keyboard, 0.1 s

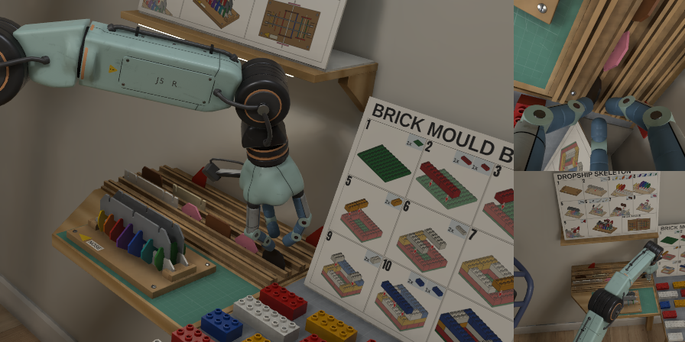R 82 499 939, 20 96 21, 67 -28 68, 16, tips 0 -16 147, 14 8 147, -14 8 147. Base. Camera 1322, 4 39 92, 99 -10 0

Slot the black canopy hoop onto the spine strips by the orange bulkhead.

> x1
